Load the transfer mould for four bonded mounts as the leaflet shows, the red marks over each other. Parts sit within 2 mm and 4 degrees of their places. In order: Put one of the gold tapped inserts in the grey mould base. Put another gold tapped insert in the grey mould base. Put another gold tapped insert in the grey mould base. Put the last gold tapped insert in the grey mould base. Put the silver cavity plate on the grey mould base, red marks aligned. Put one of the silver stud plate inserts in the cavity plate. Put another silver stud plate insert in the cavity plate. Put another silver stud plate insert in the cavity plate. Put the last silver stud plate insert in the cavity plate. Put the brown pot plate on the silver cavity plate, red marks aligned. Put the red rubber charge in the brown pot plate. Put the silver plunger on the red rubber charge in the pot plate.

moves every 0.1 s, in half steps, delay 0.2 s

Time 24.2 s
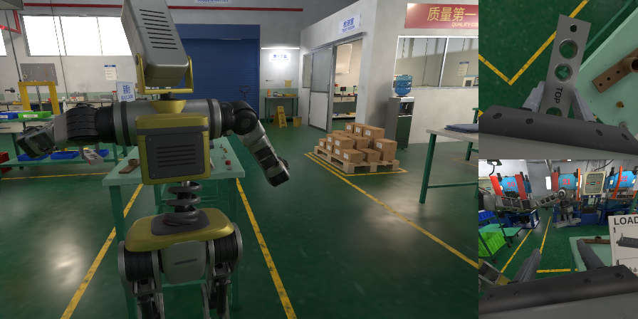C515 R456550548402514489487483598062e535586502 L330579551484597520577500564050e333546471

R421546518494534480500e464512512
R422546521494534480500e453512517
R424546525494534480500e443512522
R427546529494534480500e429512521
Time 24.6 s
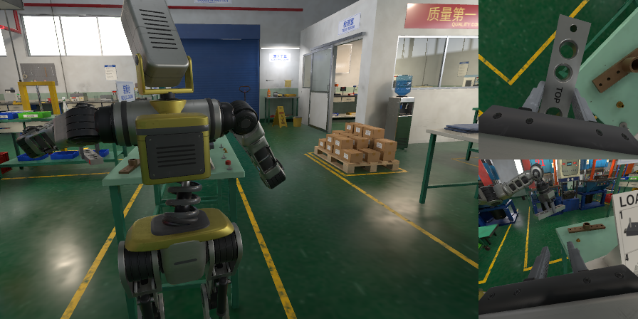C515 R438561552405529511508488599034e530588503 L330579551484597520577500564050e333546471

R428546530491532480500e419512519
R428546530490532482500
R431548534486534484500 L502488497
R432546535484534485500
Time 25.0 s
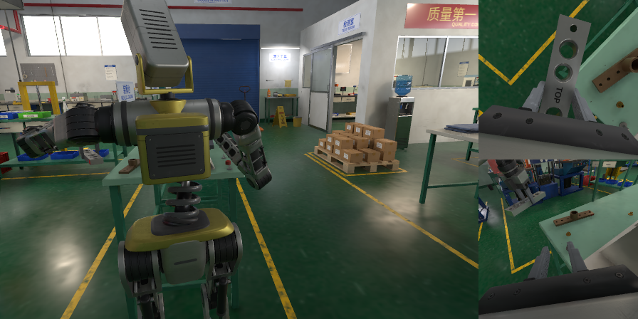C515 R422571558415543531529490595034e516590507 L330579551484597520577500564050e333545471

R433546538483534486500
R433546538483532486500e414480518
R433546540483532486500e433462540
R436546544483532486500e450440563
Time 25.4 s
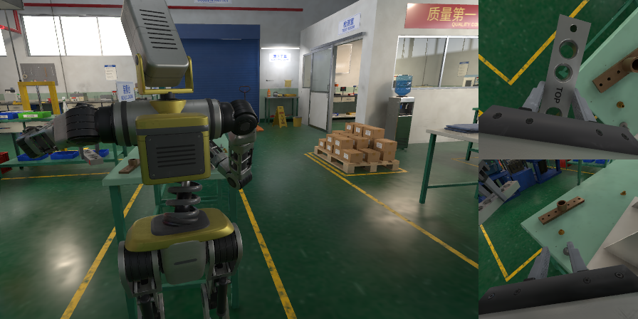C515 R407581565430556544550495586034e497590510 L330579551484597520577500564050e333546471

R438546548483534486500e448426566
R442544549483534486500e433424552
R447540545484530487500e423428531
R454534537487526491500e426432519
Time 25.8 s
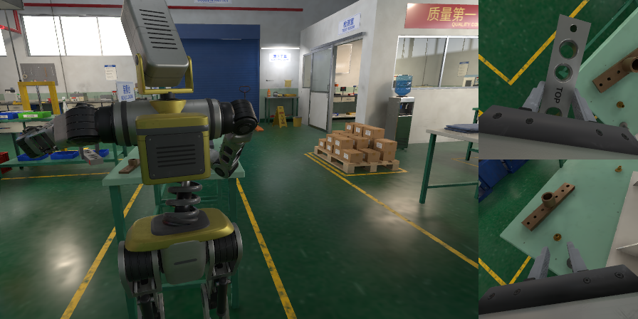C515 R393591575447568550569499573034e484579520 L330579551484597520577500564050e333546471

R469524525490518493500e443444511
R483512515493512496500e463462505
R494504506
hold
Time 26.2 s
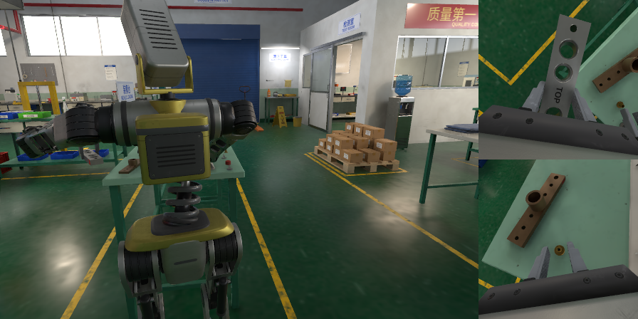C515 R383598583462577552581500559034e469565525 L330579551484597520577500564050e333546471

hold
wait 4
R504496498
hold
hold
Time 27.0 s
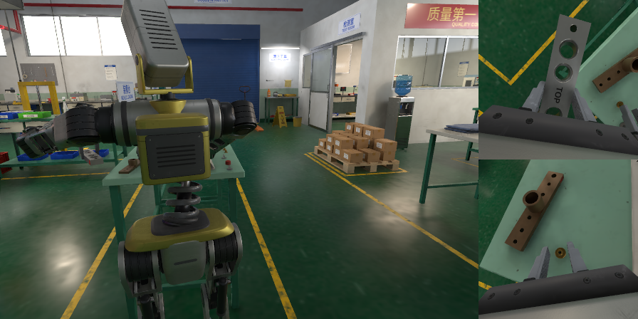C515 R382599584464578552582500557034e467563525 L330579551484597520577500564050e333546471

hold
R500512500e501496503
R500526500e502494504
R502526501e502494504
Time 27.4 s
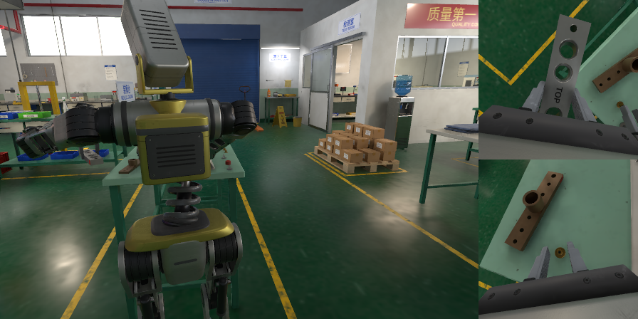C515 R382599584464578552582500557034e467563525 L330579551484597520577500564050e333546471

R501516498e502496504
R501508498
hold
hold
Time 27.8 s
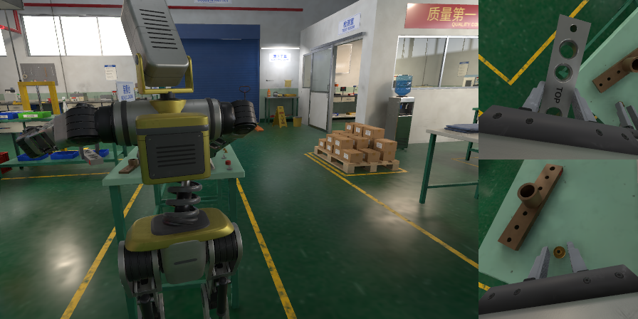C515 R382604584464578552582500557034e467562526 L330579551484597520577500564050e333546471

R501496498500500500466
hold
R501498498
hold
R501498498
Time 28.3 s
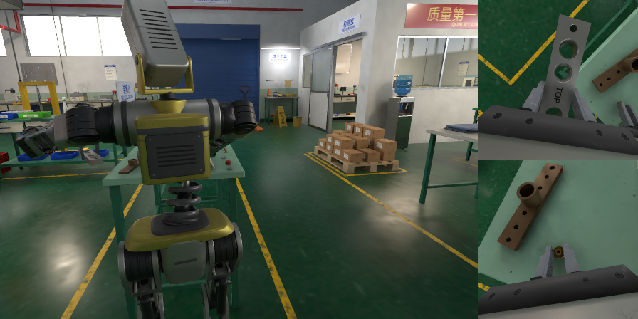C515 R382604584464578552582500557011e467562526 L330579551484597520577500564050e333546471

R501492498
R503484495e510490511
R515464481e532488523
R529450462e551484535
R542448439e565480540
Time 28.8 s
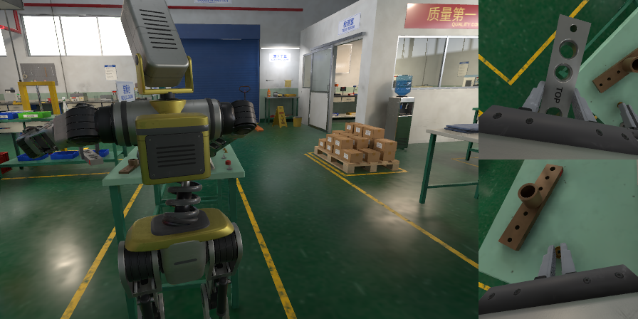C515 R381603584464578552582500557011e468561527 L330579551484597520577500564050e333546471

R549452427e566486531
R550460430e555498519
R541466441
R529476459
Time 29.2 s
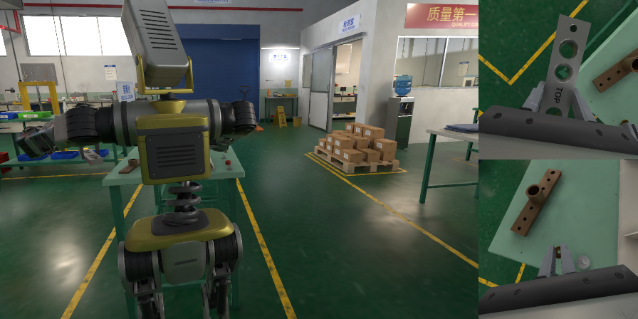C515 R389593573464577552582500557011e480558534 L330579551484597520577500564050e333546471

R518484476
R510492488
hold
hold
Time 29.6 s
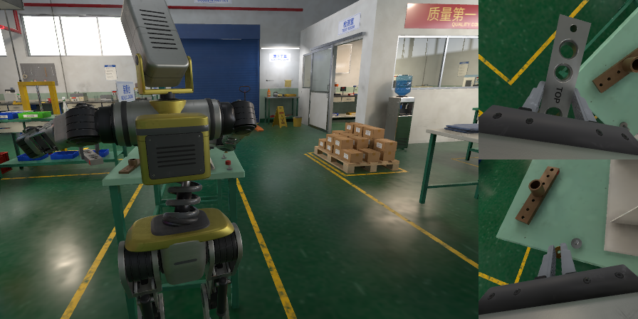C515 R396588564464578552582500557011e486559536 L330579551484597520577500564050e333546471

R501498498
hold
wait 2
L521482483500510500500
L539478466500522500500
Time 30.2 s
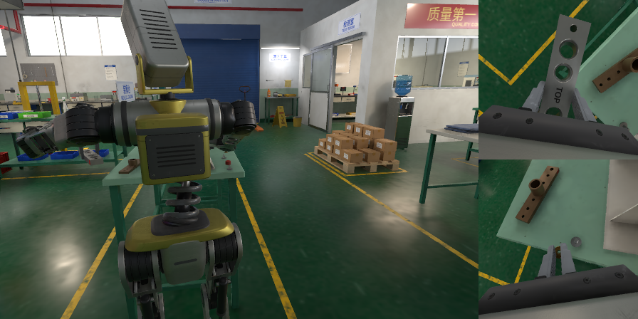C515 R396588563464578552582500557011e486559536 L330579551484597520577500564050e333546471

L556476450500532500500
L559476445502536501500
L565478444500538500500
L566476443500538500500
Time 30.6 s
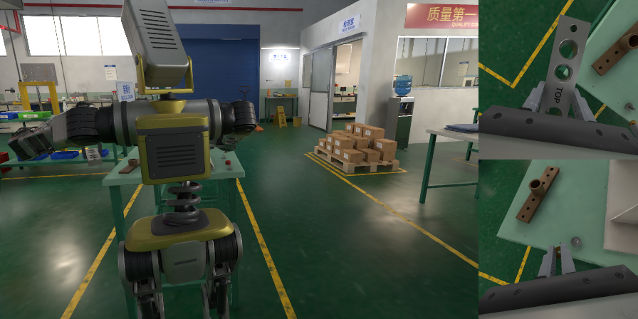C515 R396588563464578552582500557011e486559536 L338578544487597523587500549050e330546465

L566476443500538500500
L564476441500538500500
L564476441500538500500
L563478443500538500500
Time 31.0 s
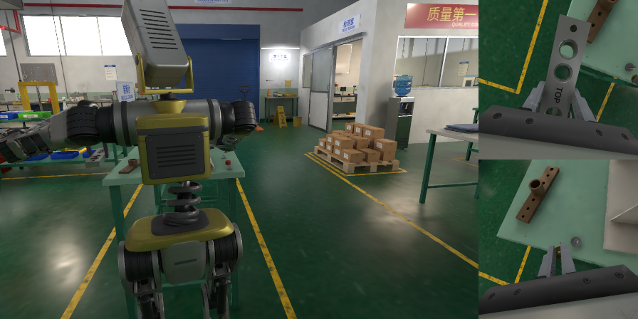C515 R396588563464578552582500557011e486559536 L351575532494596526597500523050e327546457

L558480447500534500500
L549480453500528500500
L535482468500520500500
L520486480500512500500
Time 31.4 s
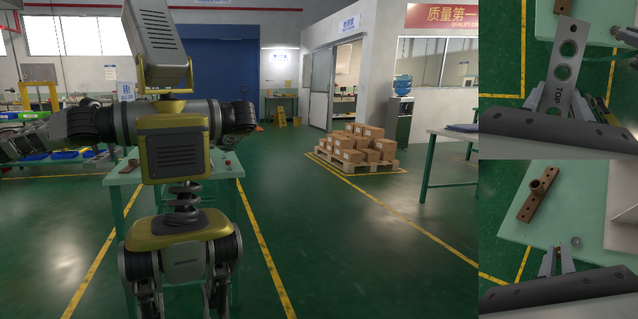C515 R396588563464578552582500557011e486559536 L364573521501596526600500497050e325545451

L508490491
L503490495500502500500
hold
L501488498500500500500
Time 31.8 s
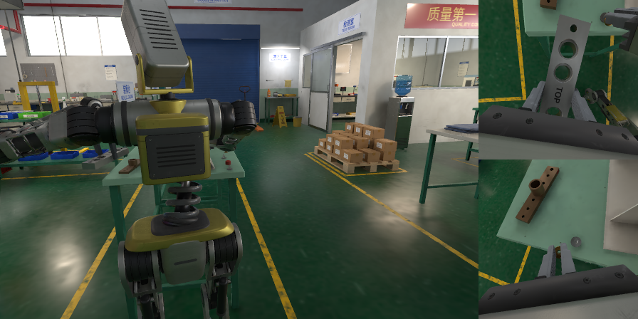C515 R396588563464578552582500557011e486559536 L367572518503597526599500489050e325544450

B500500499
B495500493
B485500483
B473501470
R505496496 L505486496 B463501458
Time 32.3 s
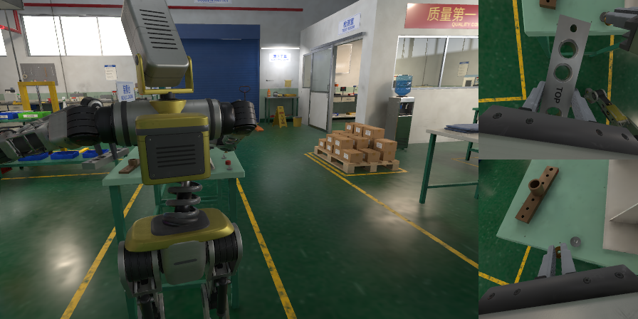C515 R397588563465578552583500556011e487559535 L368572518503597526599500488050e325544450

B454502447
L504488498 B447503437
R504496498 B441504430
L502486497 B436504425
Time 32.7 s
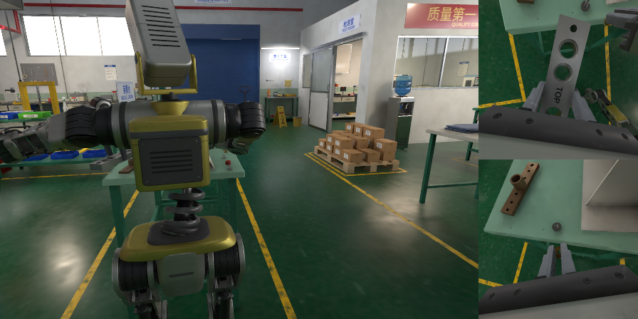C515 R415588555471578556589500546011e502559516 L381572514506597525597500477050e331545451

B433505423
B433505421
B434505423
B437504426
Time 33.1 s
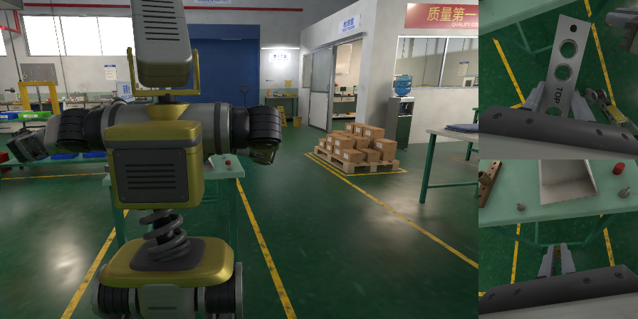C515 R447588534484578561597500526011e523559478 L405572501511597523590500456050e342545452

B442504432
B449503439
B456503448
B465502459
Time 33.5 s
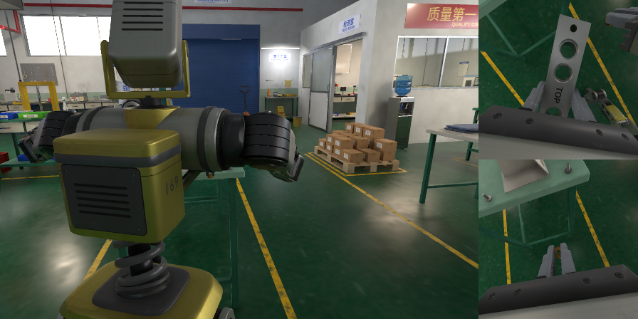C515 R473588507497578563600500504011e535559435 L424572483516597520578500438050e352545449

R497500501 L497488498 B476501471
B487500484
R499502502 L497490501 B497500493
B507500492
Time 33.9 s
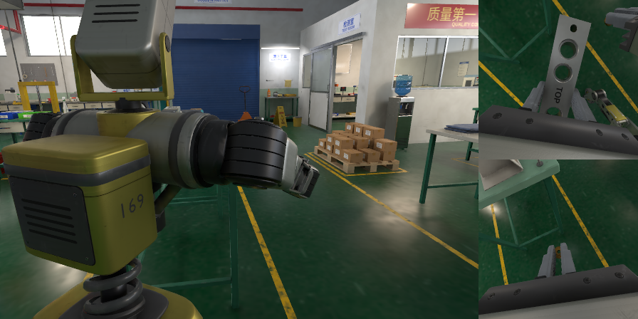C515 R484587488505578563600500492011e537559410 L433572471519597518570500428050e357545447

R500500500 B517499483
B526499471
R504500500 L504490500 B534499461
B541498452
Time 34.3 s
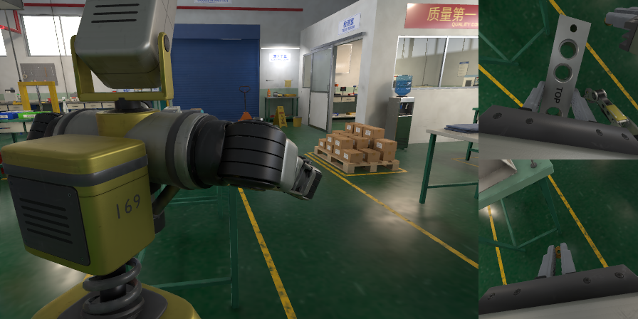C515 R489588489508578562599500488011e539559409 L437572474519597518567500426050e361544451

R503500499 B548497444
R504500498 L504488498 B554497436
B560496430
B564496425
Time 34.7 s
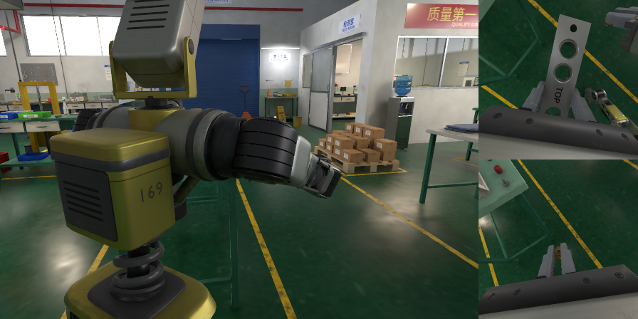C515 R514588498516578561597500475011e553559411 L461572490521597515557500418050e382545478

B568495421
B570495419
B571494418
B570494418
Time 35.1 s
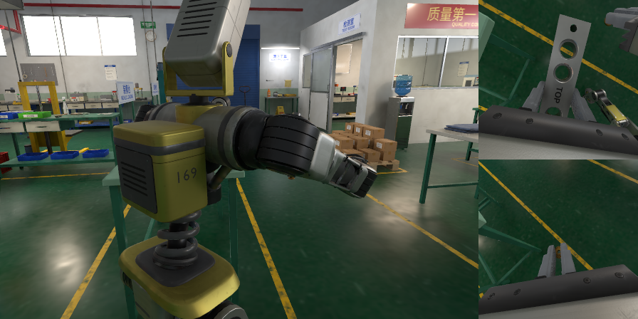C515 R556588504529578556589500454011e575559411 L503572508524597510537500407050e423545513

B568495420
B566495423
R499498497 B562496427
R499498497 B558496433
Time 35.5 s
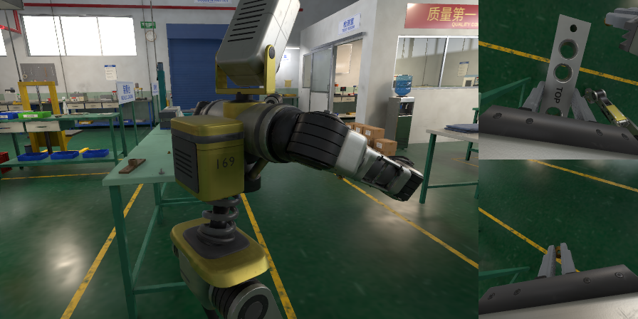C515 R603588501541578547575500434011e599559406 L552572517526597504514500401050e476545541

B552497440
B545498448
B537499456
R496496500 B529499465
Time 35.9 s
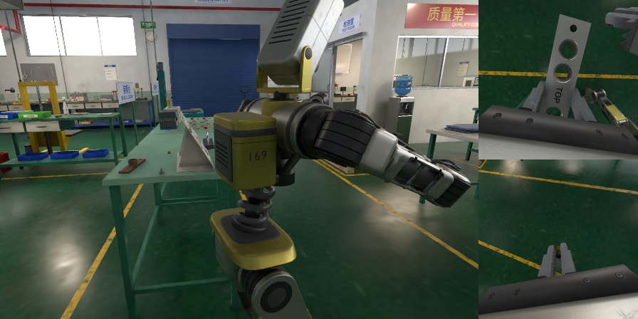C515 R641588489550578538561500421011e617559397 L594572515526597498494500400050e524545554

B521499475
L494486501 B512500486
R497498501
L492488502
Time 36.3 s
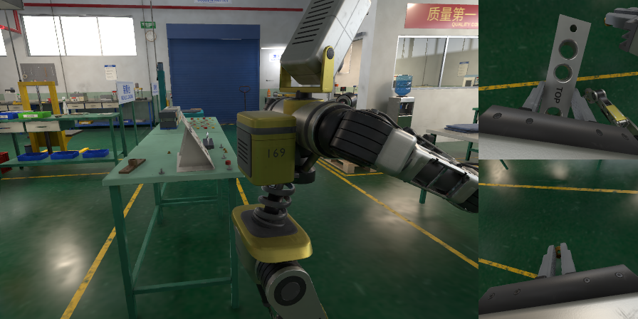C515 R659588479553578533552500414011e626559391 L616572511525597496483500401050e551545557

hold
hold
L501488498
R498498499
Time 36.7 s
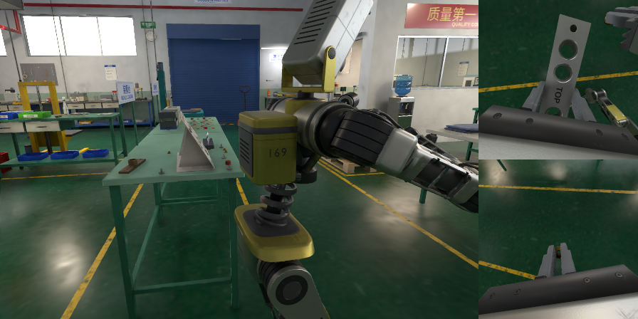C515 R660588479554578532551500414011e626559391 L616572511526597496482500402050e552545558

hold
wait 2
B503500503
B507500508
B512500513
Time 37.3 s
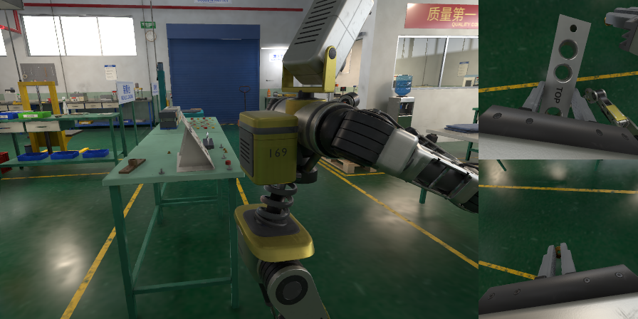C515 R660588479554578532551500414011e627559391 L617572511525597495482500402050e552545558

B516500517
B520500522
L497488501 B524501527
B528501531
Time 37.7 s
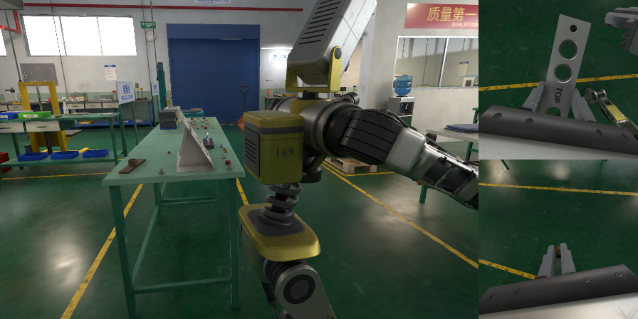C515 R663588484553578534554500416011e632559395 L618572514526597496486500401050e552545559

R499500502 B532501535
L498490499 B536501539
B540502544
B544502548
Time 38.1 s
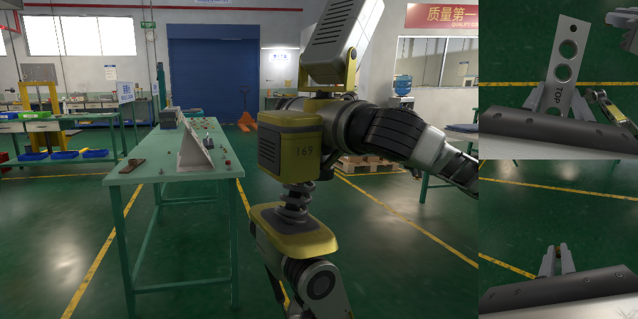C515 R668588499550578538561500421011e646559407 L621572525526597499494500400050e551544564

B547502551
B550502555
B553503559
B557504562
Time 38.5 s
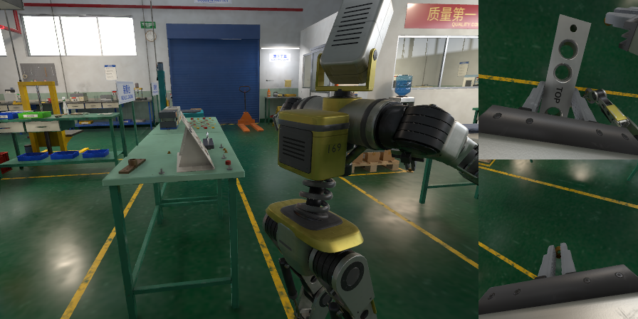C515 R675588523544578545572500430011e666559429 L625572542526597502508500400050e550544570

B560504565
B562504568
R498498499 L497488498 B564504571
B566504573
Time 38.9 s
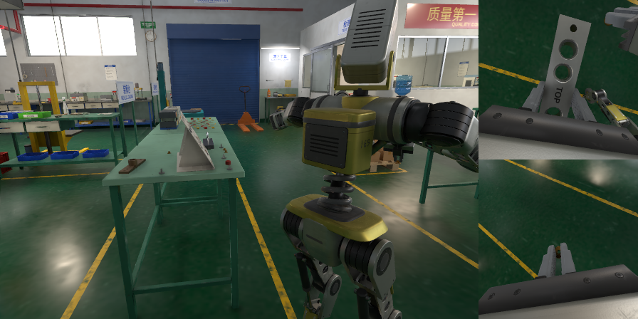C515 R679588555535578552583500444011e686559461 L626572565525597507526500404050e547544579

B569504575
B571505577
B573506580
B574506581
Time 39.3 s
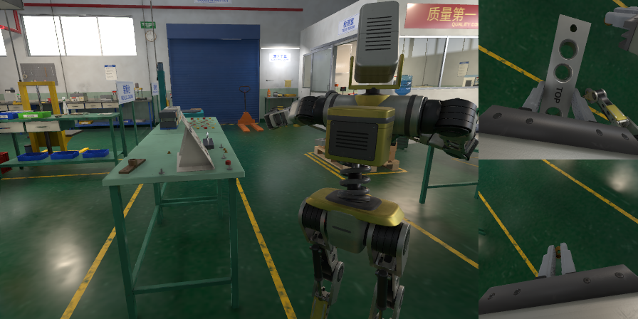C515 R675588592523578558593500463011e703559502 L621572590523597512546500411050e541544588

B575506582
B575506583
B576506584
B577506585
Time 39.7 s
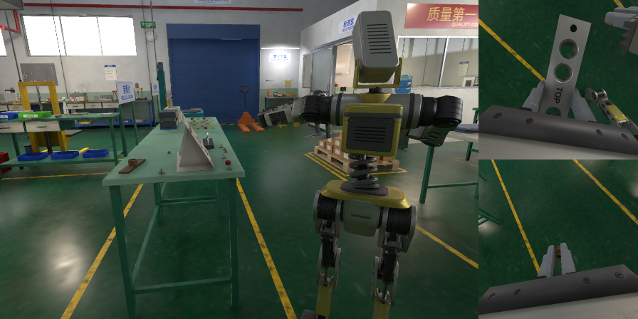C515 R662588633508578562599500486011e710559551 L610572618519597517566500425050e533544596

B578506585
B577506585
B577506585
B576506584
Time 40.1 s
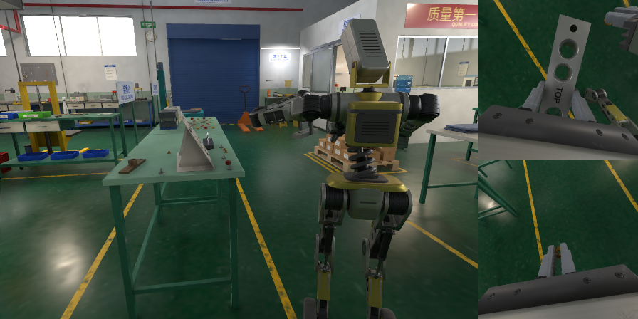C515 R638588670493578562599500512011e705559603 L592572643514597522583500444050e522544603

B576506583
B575505583
B574505582
B572505580
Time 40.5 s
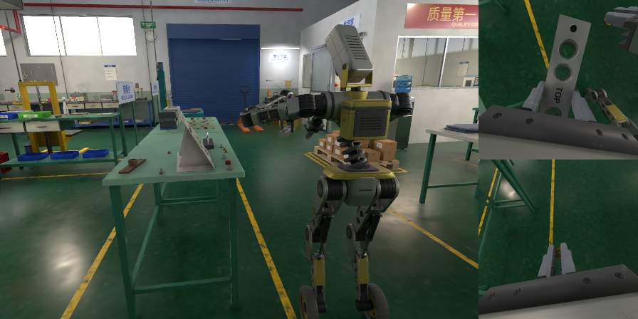C515 R606588700478578558593500536011e687559652 L568572662509597524594500466050e510544606

B571505577
B569505575
B567505574
B565504572
